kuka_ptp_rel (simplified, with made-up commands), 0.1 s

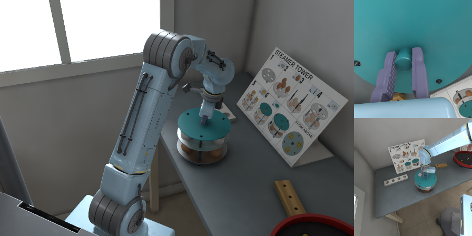R joints 8 28 -2 101 -7 65 45, 547 -54 148, -3 15 -99, 98 19 -1, 21. Torso joints 514. Base. Camera -368 -338 862, 73 31 -60, 41 -91 2

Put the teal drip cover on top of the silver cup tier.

PTP_REL {A1 -0.01, A2 0.37, A3 0.01, A4 0.34, A5 0.36, A6 -0.83, A7 0.12}
GRIP(0.1)
